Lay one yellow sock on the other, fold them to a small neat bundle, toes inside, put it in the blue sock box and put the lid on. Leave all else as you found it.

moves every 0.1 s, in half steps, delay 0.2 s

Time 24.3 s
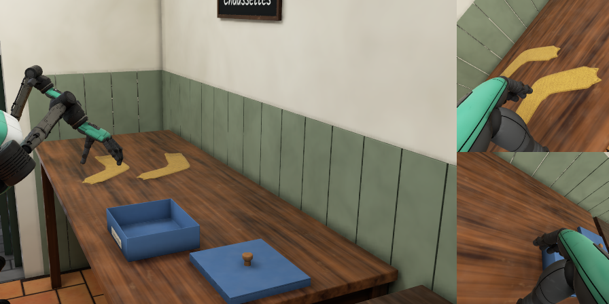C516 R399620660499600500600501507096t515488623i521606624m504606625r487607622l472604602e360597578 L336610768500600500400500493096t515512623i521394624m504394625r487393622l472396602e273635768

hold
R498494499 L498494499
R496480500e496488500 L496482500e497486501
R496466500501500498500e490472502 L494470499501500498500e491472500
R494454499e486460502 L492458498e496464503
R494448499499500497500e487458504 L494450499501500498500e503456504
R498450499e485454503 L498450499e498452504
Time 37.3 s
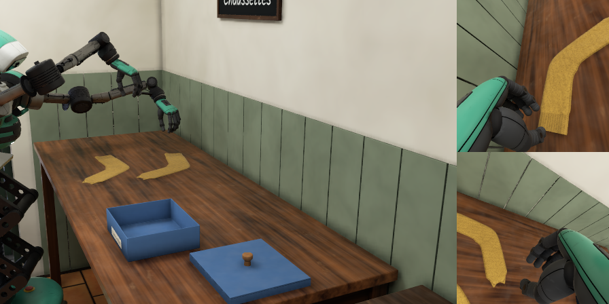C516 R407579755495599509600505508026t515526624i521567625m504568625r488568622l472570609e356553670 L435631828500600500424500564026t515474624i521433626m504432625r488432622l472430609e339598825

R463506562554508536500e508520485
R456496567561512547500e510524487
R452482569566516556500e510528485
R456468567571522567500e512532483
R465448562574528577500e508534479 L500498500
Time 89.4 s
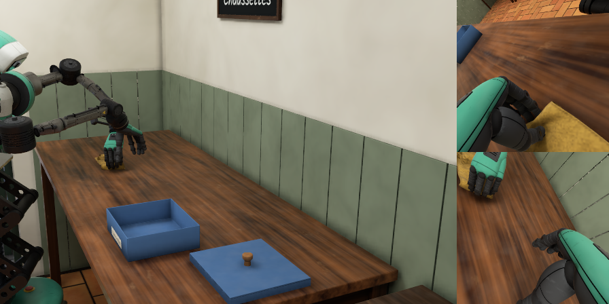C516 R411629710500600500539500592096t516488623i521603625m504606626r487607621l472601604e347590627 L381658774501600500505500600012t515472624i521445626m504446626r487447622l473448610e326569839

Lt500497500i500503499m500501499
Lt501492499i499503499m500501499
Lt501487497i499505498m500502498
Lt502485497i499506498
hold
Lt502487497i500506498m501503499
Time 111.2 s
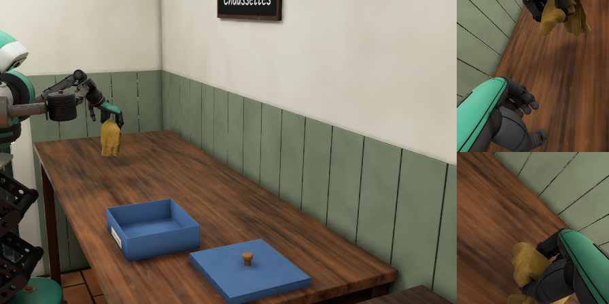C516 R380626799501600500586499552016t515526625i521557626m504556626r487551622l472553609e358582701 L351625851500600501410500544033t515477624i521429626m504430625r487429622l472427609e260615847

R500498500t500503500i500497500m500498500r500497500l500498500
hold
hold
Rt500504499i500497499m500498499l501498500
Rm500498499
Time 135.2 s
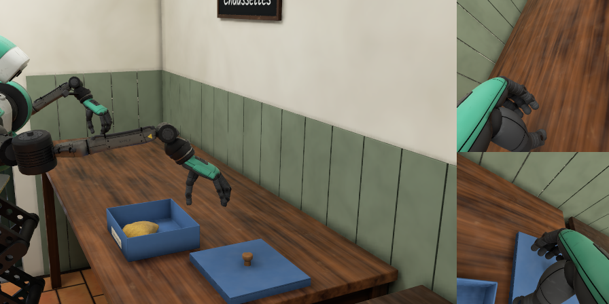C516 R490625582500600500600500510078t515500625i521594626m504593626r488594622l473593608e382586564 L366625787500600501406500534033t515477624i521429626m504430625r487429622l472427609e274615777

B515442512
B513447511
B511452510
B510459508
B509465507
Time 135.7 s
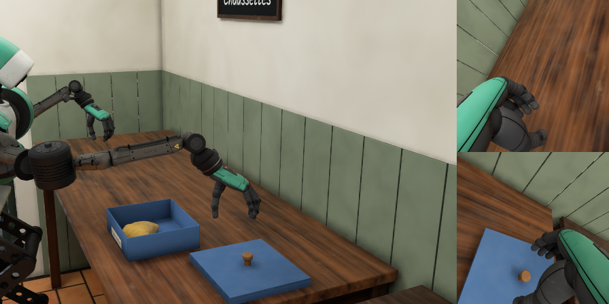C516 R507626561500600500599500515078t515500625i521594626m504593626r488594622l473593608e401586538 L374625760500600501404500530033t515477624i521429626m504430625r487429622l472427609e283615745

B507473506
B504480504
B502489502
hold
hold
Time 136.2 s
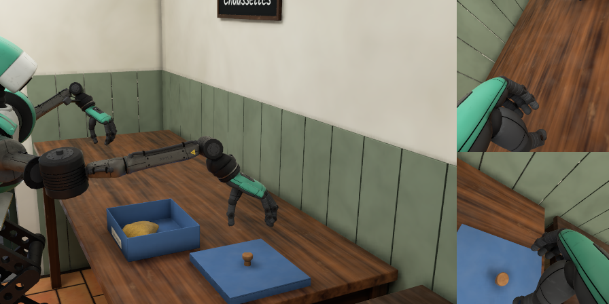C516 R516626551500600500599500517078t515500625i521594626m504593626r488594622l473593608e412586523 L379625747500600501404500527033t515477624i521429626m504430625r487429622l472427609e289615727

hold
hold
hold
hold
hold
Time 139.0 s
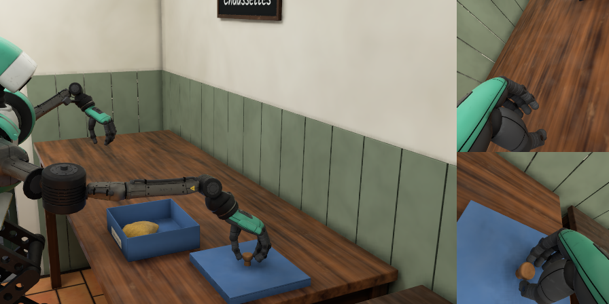C516 R515650553500600500599500517028t515524625i521566626m504568625r488568622l472570609e411595524 L378625747500600501404500527033t515477624i521429626m504430625r487429622l472427609e289615727

Rm500495500r500494500l500495500
Rm500495500r500494500l500495500
Rm500495500r500494500l500495500
Ri500501501m500495500r500494500l500495500
Rm500494500r500494500l500495500
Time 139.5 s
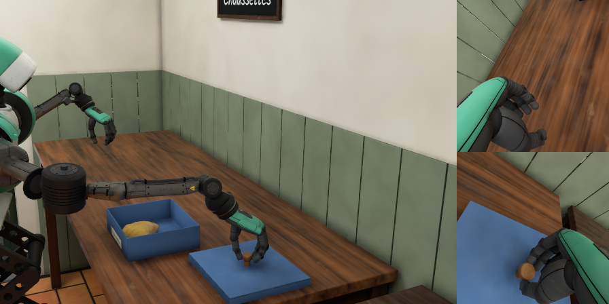C516 R515650553500600500599500517023t515525625i521565625m504560625r488558622l472562609e411595524 L378625747500600501404500527033t515477624i521429626m504430625r487429622l472427609e289615727

Rt500505499i501500500m500499499r500501500l500499500
Rt501510498i500497499m500499499
Rt501511498
R500490500i500496499m501496498r500500499
R500476500t500509498i500495499l500499500
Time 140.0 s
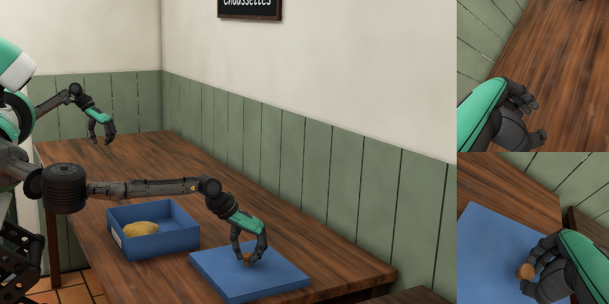C516 R515650553500600500599500517019t515527624i521565625m504558626r488556622l472558609e411595524 L378625747500600501404500527033t515477624i521429626m504430625r487429622l472427609e289615727

R500458500t500510498i500494499m501495498
R498442499t500511497i499494498m500495498e500474494
R498434501t500513497i499493498m500494498e500470494
R496432501t501514496
R484436512t501515496i500492498
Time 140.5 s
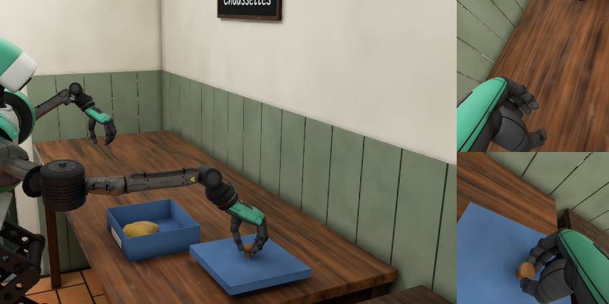C516 R516642553500600500599500517018t515528624i521565625m504558626r488555621l472557609e411592523 L378625747500600501404500527033t515477624i521429626m504430625r487429622l472427609e289615727

R462442528m500494497
R441456543
R428472551
R421488560
R419496561
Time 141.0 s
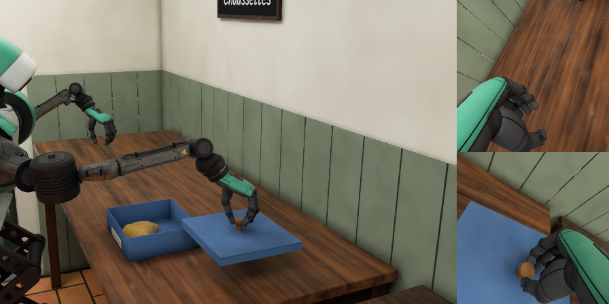C516 R508627559500600499599500517017t515529624i521565625m503557625r488555621l472557609e408587517 L378625747500600501404500527033t515477624i521429626m504430625r487429622l472427609e289615727

R419500561
R419502561e486492485
R419500561
R418498563
R419502561t500514496i499490497m501495498
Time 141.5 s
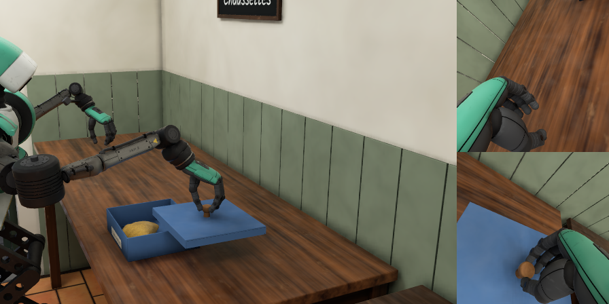C516 R486625575500600499599500517017t515529624i521565625m503557625r488555621l472557609e402586511 L378625747500600501404500527033t515477624i521429626m504430625r487429622l472427609e289615727

R421502560
R424502557
R429502554
R435504549
R441506545e514496515
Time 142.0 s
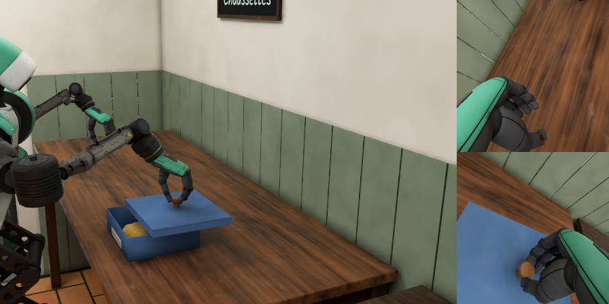C516 R465625591500600500599500517017t515529624i521565625m504557625r488555621l472557609e402586511 L378625747500600501404500527033t515477624i521429626m504430625r487429622l472427609e289615727

R449506537
R462504528
R476504518
R489502507
hold
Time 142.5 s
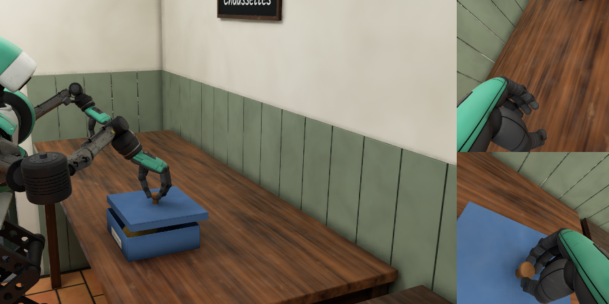C516 R450627602500600500599500517017t515529624i521565625m504557625r488555621l472557609e406586515 L378625747500600501404500527033t515477624i521429626m504430625r487429622l472427609e289615727

R500498500
hold
R498500506
R497506516498502501500
R497512518496502501500
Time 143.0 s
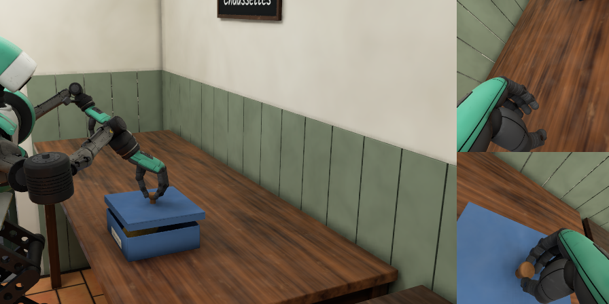C516 R449627603500600500599500517017t515529624i521565625m504557625r488555621l472557609e406586515 L378625747500600501404500527033t515477624i521429626m504430625r487429622l472427609e289615727

R498514514496502501500
R498514508
R498512499
R497508495
R497504491
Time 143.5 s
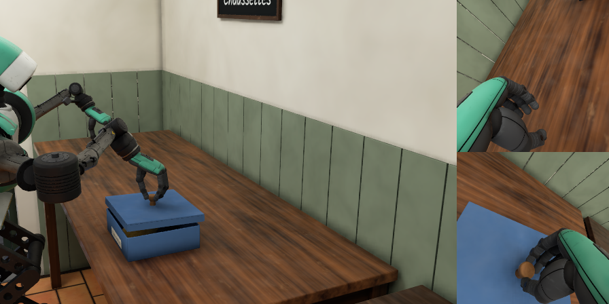C516 R448630607499600497599502515017t515529624i521565625m504557625r488555621l472557609e409588520 L378625747500600501404500527033t515477624i521429626m504430625r487429622l472427609e289615727

R495502490
R497500491
R497500491
R497502491
R497504491
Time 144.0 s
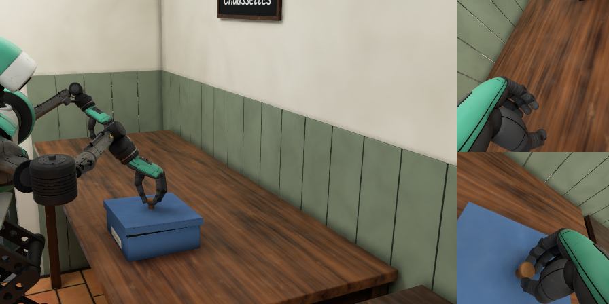C516 R447632605499600497599501515017t515529624i521565625m504557625r488555621l472557609e408588518 L378625747500600501404500527033t515477624i521429626m504430625r487429622l472427609e289615727

R498506493502500499500
R497508495505500497500
R499510498507500498500
R499512498
R500514500502500499500
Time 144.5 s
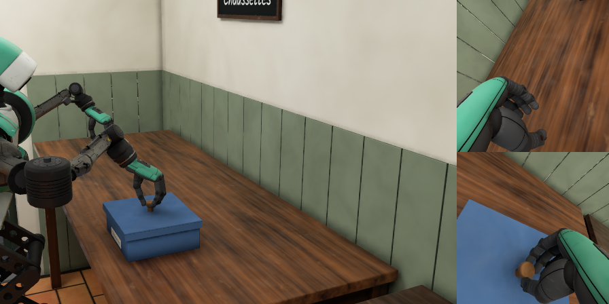C516 R446634603500600499599500515017t515529624i521565625m504557625r488555621l472557609e406589515 L378625747500600501404500527033t515477624i521429626m504430625r487429622l472427609e289615727

R499512502502500499500
R500510500
R500506500502500501500
hold
Rt499514496
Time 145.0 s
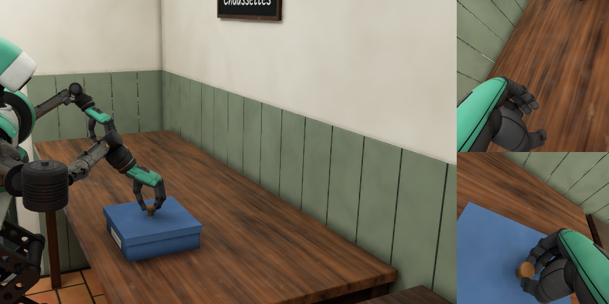C516 R447637603501600502599498515017t515529624i521565625m504557625r488555621l472557609e405590514 L378625747500600501404500527033t515477624i521429626m504430625r487429622l472427609e289615727

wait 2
Rt500507498i500495499m500498499
Rt501500500i500499500m500499500
Rt500499500i500501500m500501500r500501500l500501500
Rt500499500i500502500m500502500r500502500l500502500
Rt500498500i500502500m500503500r500503500l500503500
Rt500497500i500503500m500503500r500504500l500504500
R500502500t500492500i500508500m501510500r500509500l499512500
Rt500490500i500511500m501516500r500514500l499516500
Rt500493500i500507500m500515500l500512500
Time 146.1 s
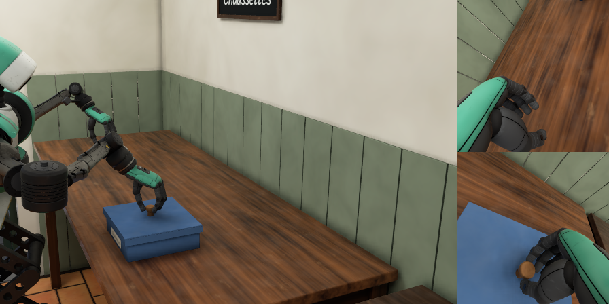C516 R446637603501600503599499515024t515525624i521569626m503560625r488559621l472561609e404591513 L378625747500600501404500527033t515477624i521429626m504430625r487429622l472427609e289615727

Ri500502500m500509500r500511501l501509500
hold
hold
hold
hold
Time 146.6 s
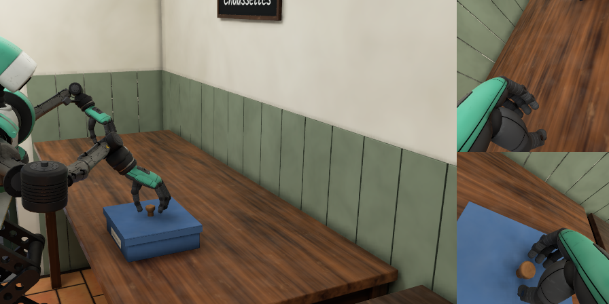C516 R447638603501600503599499515045t515517624i521577626m504576625r488575622l472578609e404591513 L378625747500600501404500527033t515477624i521429626m504430625r487429622l472427609e289615727

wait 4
R500490500
R498474499
R500448494
R503422482e491468487
R506420458
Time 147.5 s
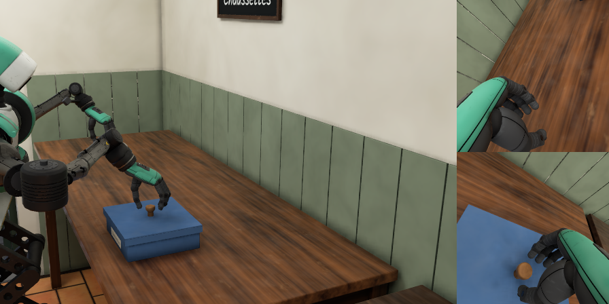C516 R446634603501600503599499516045t515517624i521577626m504577625r488576622l472578609e404590513 L378625747500600501404500527033t515477624i521429626m504430625r487429622l472427609e289615727

R511434430
R514448412
R513456408
R512464420
R509474444
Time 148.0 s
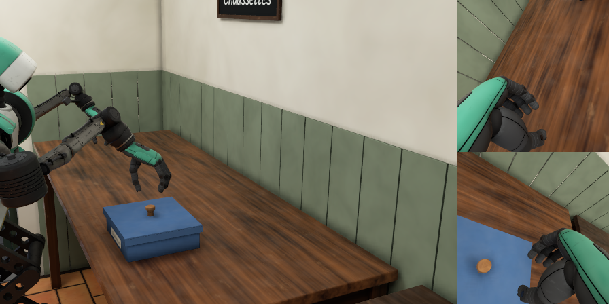C516 R449616586501600503599499515045t515517624i521577626m504577625r488576622l472578609e395584504 L378625747500600501404500527033t515477624i521429626m504430625r487429622l472427609e289615727

R507484469
R504494487
hold
hold
hold
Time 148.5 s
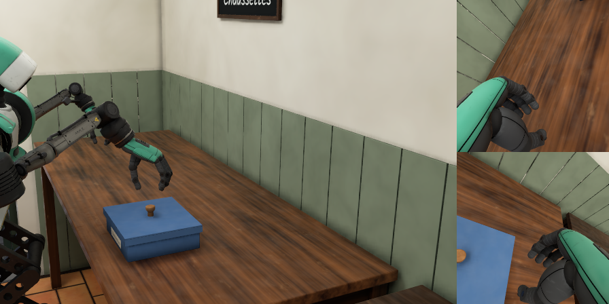C516 R451611576501600503599499515045t515517624i521577626m504577625r488576622l472578609e385582497 L378625747500600501404500527033t515477624i521429626m504430625r487429622l472427609e289615727

hold
hold
hold
hold
hold
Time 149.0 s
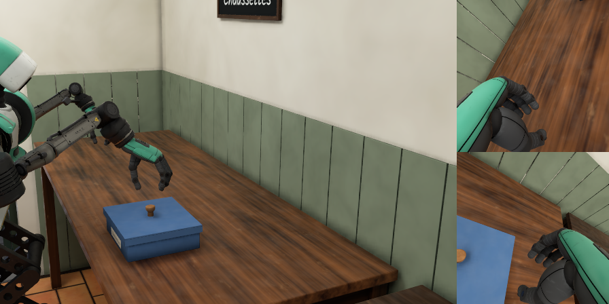C516 R451611576501600503599499515045t515517624i521577626m504577625r488576622l472578609e385582497 L378625747500600501404500527033t515477624i521429626m504430625r487429622l472427609e289615727

hold
hold
hold
hold
hold
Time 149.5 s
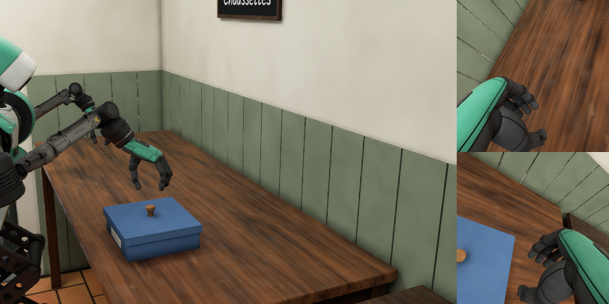C516 R451611576501600503599499515045t515517624i521577626m504577625r488576622l472578609e385582497 L378625747500600501404500527033t515477624i521429626m504430625r487429622l472427609e289615727

done
